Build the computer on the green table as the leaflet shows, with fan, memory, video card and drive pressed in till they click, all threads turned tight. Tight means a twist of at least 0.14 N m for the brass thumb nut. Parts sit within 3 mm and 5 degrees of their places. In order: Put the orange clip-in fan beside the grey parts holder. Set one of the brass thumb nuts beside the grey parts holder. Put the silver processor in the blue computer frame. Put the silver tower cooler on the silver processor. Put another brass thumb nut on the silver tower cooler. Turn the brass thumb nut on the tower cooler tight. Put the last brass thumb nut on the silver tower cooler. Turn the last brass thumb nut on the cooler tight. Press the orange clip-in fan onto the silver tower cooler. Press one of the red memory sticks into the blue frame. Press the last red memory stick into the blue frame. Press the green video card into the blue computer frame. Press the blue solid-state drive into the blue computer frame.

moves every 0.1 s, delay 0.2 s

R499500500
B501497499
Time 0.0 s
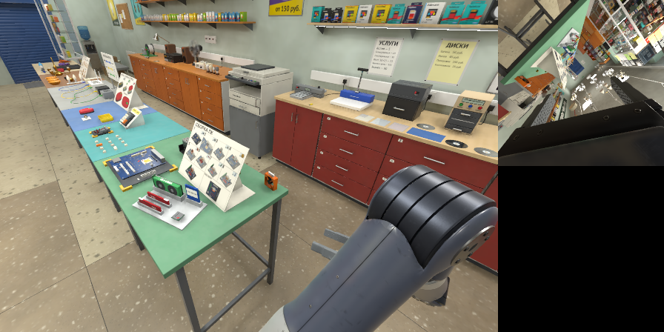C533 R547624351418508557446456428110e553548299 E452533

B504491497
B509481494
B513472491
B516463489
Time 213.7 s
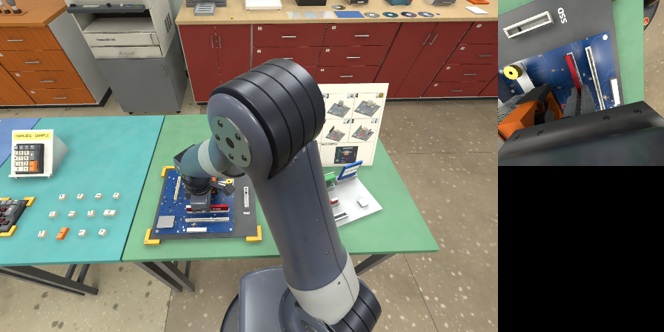C552 R468663335501600501504501400006e505539297 E500552

hold
R501506499
R501503499
R501500499
R501498499
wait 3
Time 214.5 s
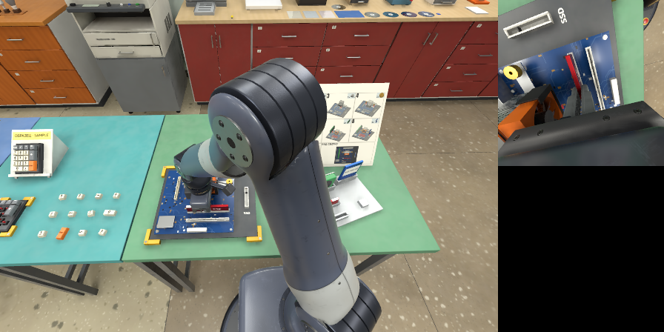C552 R468663334501600500504500400006e506538296 E500552

R501499499
R501500499500500500510
hold
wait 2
R501500500
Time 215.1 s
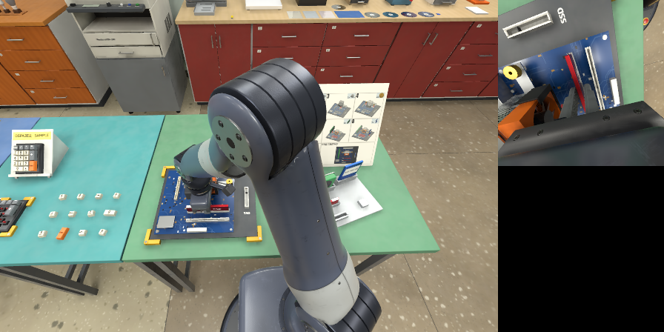C552 R468663334501600500504500400016e506538296 E500552

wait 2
R502489499
R505479500501500500504
R516475501504498501500
R529477502508497503500
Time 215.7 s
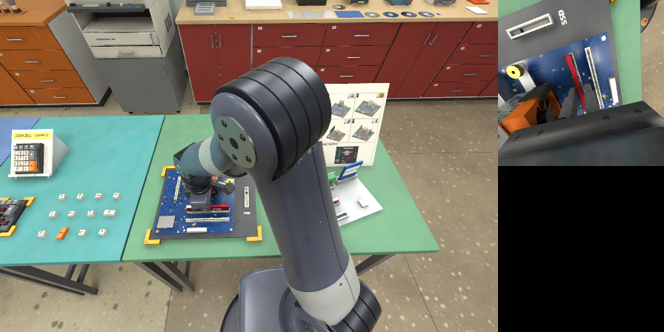C552 R469660334501600501504500400016e507538296 E500552

R539481503511496504500
R547483504513495504500
R549484504513495504500
R549485504512495503500
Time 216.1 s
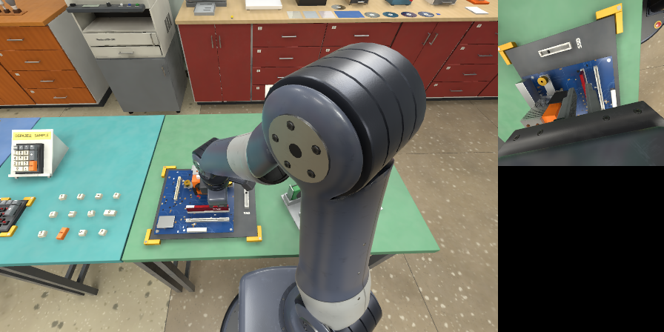C552 R482651336496599514509514401020e519530286 E500552

R550488504511495500500
R552490503509495497500
R553493502506496493500
R554496502503497490500
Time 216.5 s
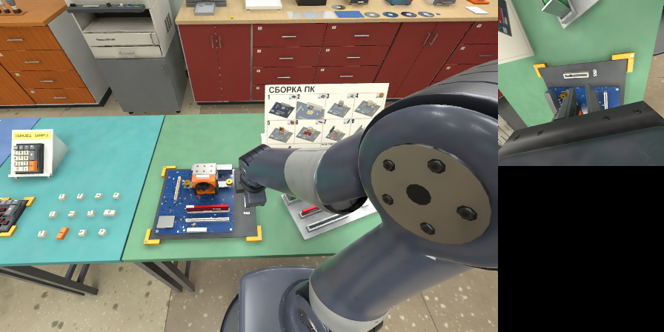C552 R507644338491595531518533407020e536525269 E500552

R554500502499497487500
R553503500496498484500
R549505500494498483500
R546505500493499483500
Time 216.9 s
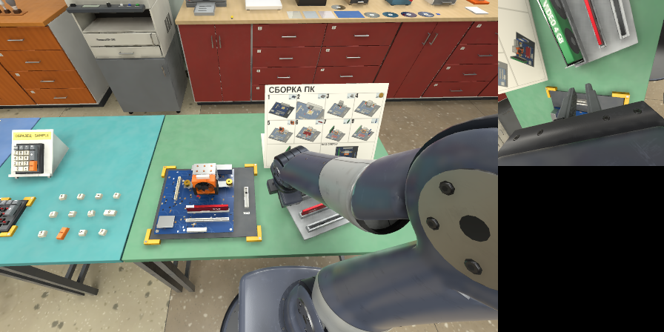C552 R527644338504595532526530408020e539525265 E500552

R546505500493499483500
R545506500493499483500
R542507500493500483500
R538510500494500485500
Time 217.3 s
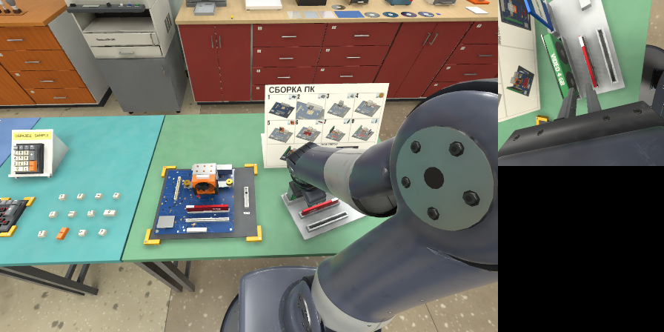C552 R547646338526594523534514407020e538525270 E500552

R524516501496500491500
R510521501498500496500
R502517500
R500510500500500499500
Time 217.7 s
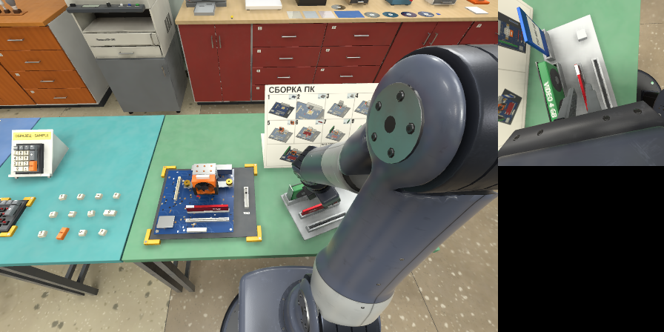C552 R560652338541590517536501407020e538527282 E500552

hold
R501501501
R501500500
hold
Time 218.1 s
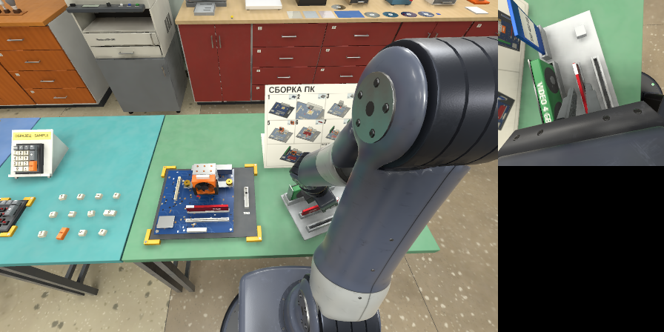C552 R560656338542589516536500407020e538529289 E500552

R500500500
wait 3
R500509500
R499517500500499500500
R499519500
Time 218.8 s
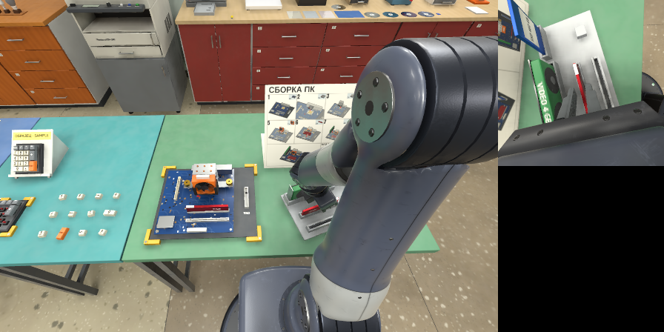C552 R560656338542589516536500407020e538529289 E500552

R500516500
R500510500
hold
hold
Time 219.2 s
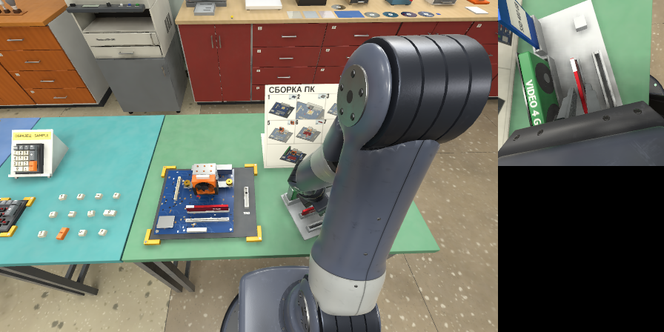C552 R560665338542589516537500407020e537533299 E500552

R501499499501500500480
hold
hold
hold
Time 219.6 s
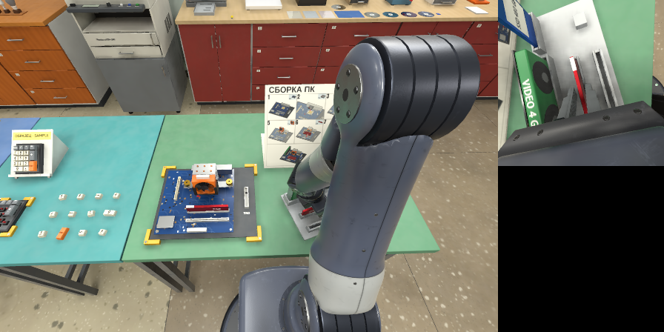C552 R559665338542589517537500407011e537533299 E500552

hold
hold
R500491500
R500481499
R500476499
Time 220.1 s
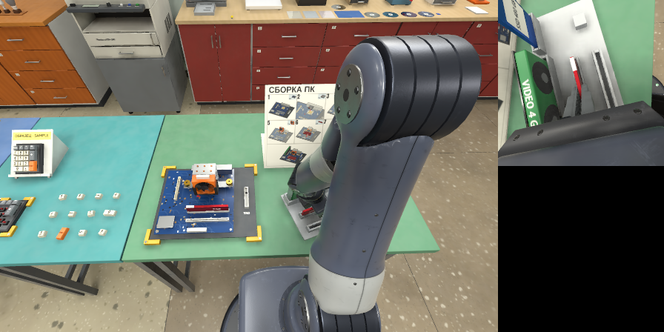C552 R560665338542589517537500407006e537533299 E500552

R500476499499500500500
R500476500
R500475500
R500475499500500501500
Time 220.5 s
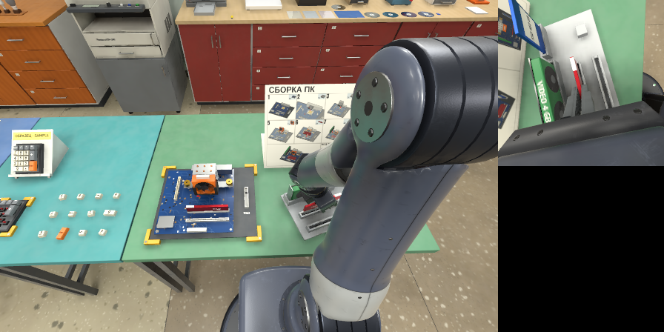C552 R559655338542589517537500407006e538528288 E500552

R499475499500499501500
R497475500499497501500
R495476500498495501500
R491478500498491502500
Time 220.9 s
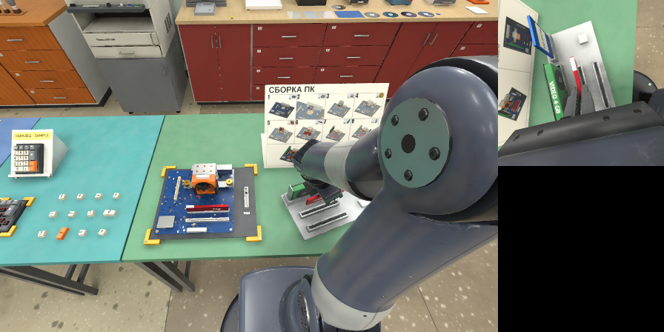C552 R559644338541589517538500407006e539526275 E500552

R486481500498487503500
R483488500497485503500
R482495500497483503500
R481498501497482503500
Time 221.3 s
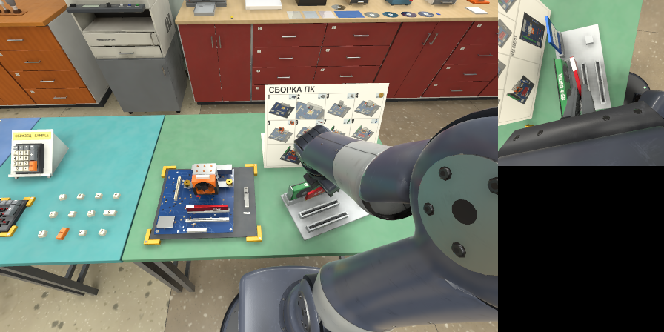C552 R555635338536591520550499413006e539525263 E500552

R481498500498482504500
R481498501498482504500
R481498500499481503500
R481498500500481502500
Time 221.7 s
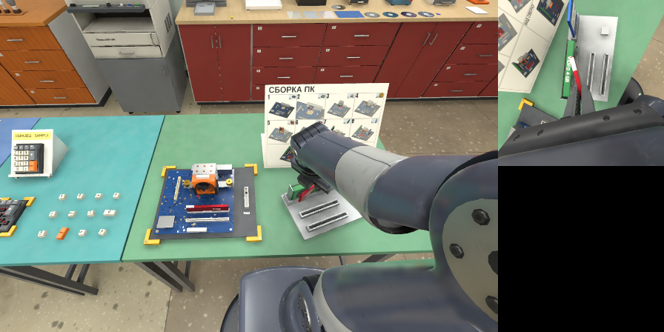C552 R546633338526593524571498430006e540525258 E500552

R481498500500482502500
R481498501500482502500
R481498500500482502500
R481499499500481502500
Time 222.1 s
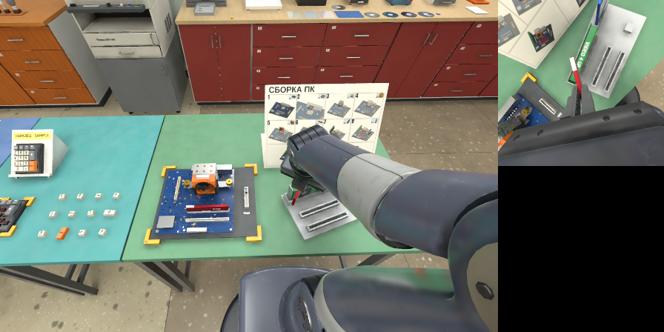C552 R537632338514594530590501456006e541525254 E500552

R481499499500481502500
R480499500501482501500
R479500499501482501500
R479501498501481501500
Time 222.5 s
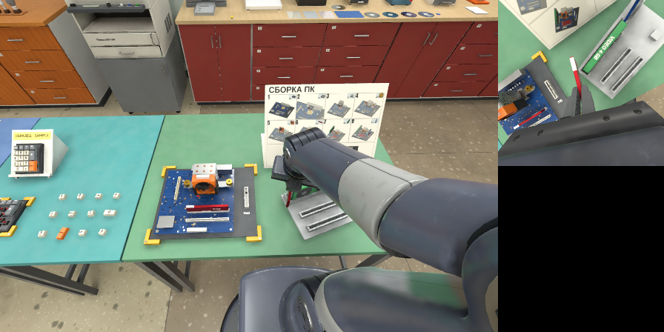C552 R529631338504594533598503480006e542525253 E500552

R480502498501481500500
R480502498500481500500
R479503498500481500500
R479503498501482500500
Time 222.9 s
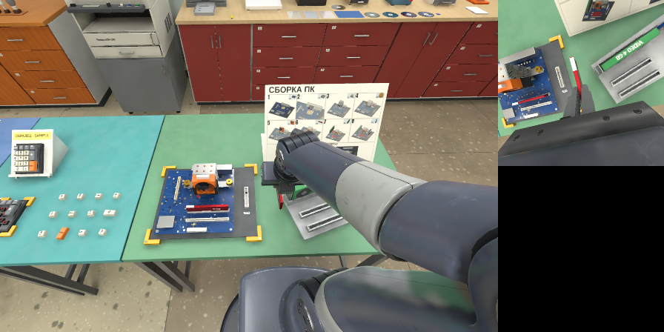C552 R520632337495594534600503508006e542525253 E500552

R479504497500482500500
R479505496500481501500
R479505497500481501500
R479506496500481500500
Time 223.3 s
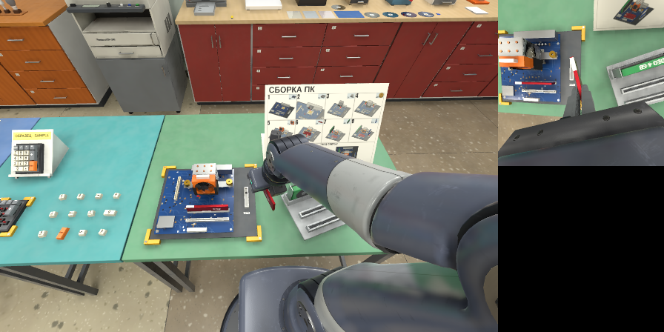C552 R510634336486594531593502536006e542525256 E500552

R478506496500482500500
R478507495500482501500
R478507495500481501500
R479508495500481501500
